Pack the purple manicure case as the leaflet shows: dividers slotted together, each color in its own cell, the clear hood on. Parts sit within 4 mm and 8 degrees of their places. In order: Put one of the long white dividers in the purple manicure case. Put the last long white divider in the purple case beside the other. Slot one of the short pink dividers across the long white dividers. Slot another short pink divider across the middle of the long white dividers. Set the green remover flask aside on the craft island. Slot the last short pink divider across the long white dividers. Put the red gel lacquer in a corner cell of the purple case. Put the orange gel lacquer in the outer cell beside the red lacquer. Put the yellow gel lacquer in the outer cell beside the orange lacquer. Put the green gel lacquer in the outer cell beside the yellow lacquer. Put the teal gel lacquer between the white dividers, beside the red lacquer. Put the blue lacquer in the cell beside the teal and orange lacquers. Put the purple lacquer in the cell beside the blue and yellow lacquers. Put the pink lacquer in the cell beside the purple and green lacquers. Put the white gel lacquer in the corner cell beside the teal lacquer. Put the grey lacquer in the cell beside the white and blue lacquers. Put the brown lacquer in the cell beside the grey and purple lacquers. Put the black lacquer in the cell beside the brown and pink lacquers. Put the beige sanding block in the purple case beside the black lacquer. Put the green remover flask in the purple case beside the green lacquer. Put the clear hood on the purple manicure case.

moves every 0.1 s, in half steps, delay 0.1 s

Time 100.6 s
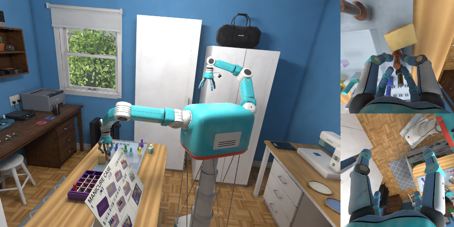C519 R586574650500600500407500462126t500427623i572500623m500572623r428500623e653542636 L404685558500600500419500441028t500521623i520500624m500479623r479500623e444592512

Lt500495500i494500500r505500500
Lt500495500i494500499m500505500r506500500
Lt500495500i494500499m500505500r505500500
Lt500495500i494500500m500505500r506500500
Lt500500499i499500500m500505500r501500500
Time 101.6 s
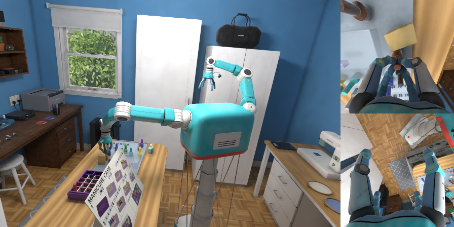C519 R586574650500600500407500462126t500427623i572500623m500572623r428500623e653542636 L404686558500600500419500441011t500512623i512500623m500488623r487500623e444592512

L500460498t500489494
L502438500
L502426496500498500500
L500424490
L497438474500498500500
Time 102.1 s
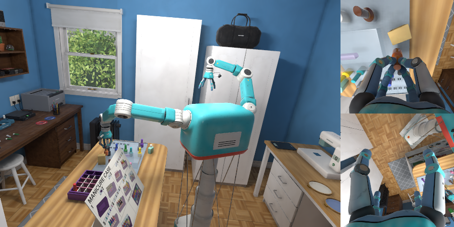C519 R586574650500600500407500462126t500427623i572500623m500572623r428500623e653542636 L404674557500600500420500440010t500512623i512500623m500488623r488500623e446586508

L493460448
L488478422500498498500
L486490404500496498500
L486496396
L486498394500498500500
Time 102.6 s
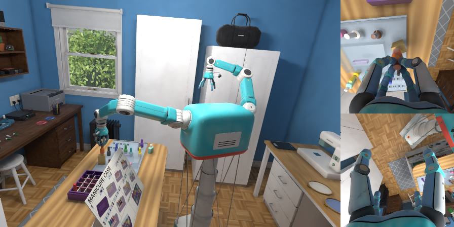C519 R586574650500600500407500462126t500427623i572500623m500572623r428500623e653542636 L401664542500600500421500439010t500512623i512500623m500488623r488500623e451577500

L484496394500498500500
L484496396500496500500
L484496396
L486498396500498500500
L484498396500496500500
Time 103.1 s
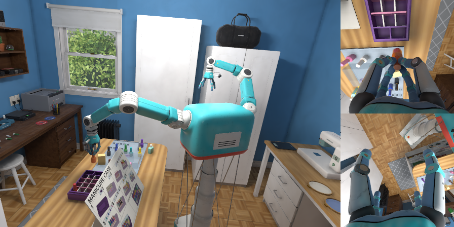C519 R586574650500600500407500462126t500427623i572500623m500572623r428500623e653542636 L397664513500600500423500437010t500512623i512500623m500488623r488500623e456572495

L484500398
L486504402500498500500
L488510406
L488518418500498500500
L489526434
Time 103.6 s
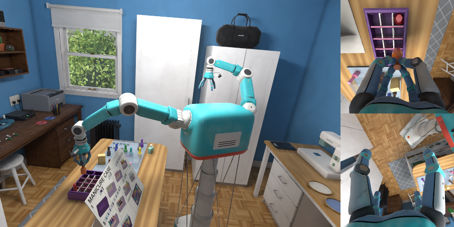C519 R586574650500600500407500462126t500427623i572500623m500572623r428500623e653542636 L392666486500600500424501435010t500512623i512500623m500488623r488500623e454576494

L491530456i483501490r516501491
L498526480
L500516496
hold
hold
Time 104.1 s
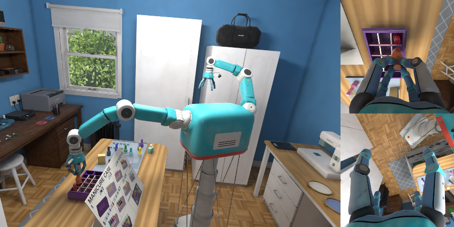C519 R586574650500600500407500462126t500427623i572500623m500572623r428500623e653542636 L391673476500600500425501434010t500512623i512500623m500488623r488500623e450584497

hold
L502498500i483501490r516501491
Li483501490r516501491
Li483501490r516501491
Li483501490r516501491
Li483501490r516501491
L500502498500500502500i483501490r516501491
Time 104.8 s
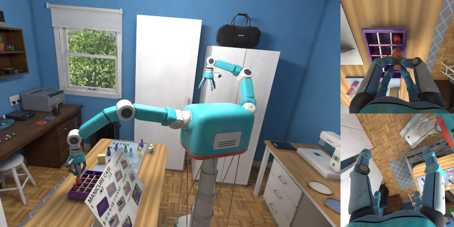C519 R586574650500600500407500462126t500427623i572500623m500572623r428500623e653542636 L391673476500600500425500434010t500512623i512500623m500488623r488500623e450584497

L500508496i483501490r516502491
L502516496i483502490r516502491
L500520498i483502490r516502491
L500526500i483502490r516502491
L500536500i483502490r516502491
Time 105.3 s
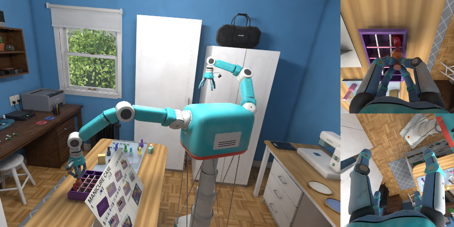C519 R586574650500600500407500462126t500427623i572500623m500572623r428500623e653542636 L391678476499600500425500434010t500512623i512500623m500488623r488500623e449586498

L500538500i483502490r516502491
L500528500i483502490r516502491
L502514498500500502500i483502490r516502491
L502504498i483502490r516502491
Li483502490r516502491
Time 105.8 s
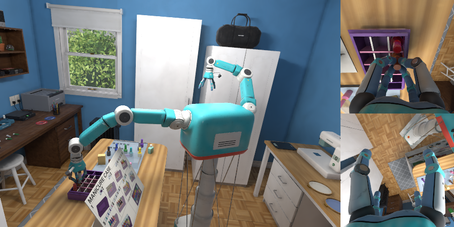C519 R586574650500600500407500462126t500427623i572500623m500572623r428500623e653542636 L391685476499600500425499434010t500512623i512500623m500488623r488500623e448592499

Li483502490r516502491
L500498500i483502490r516502491
Lt500494498i491501496m500508496r508501496
Lt500499500i499500500m500501500r501500500
L500496500t500501500i501500500m500499500r499500500
L500496500t500503500i503500500m500497500r498500500
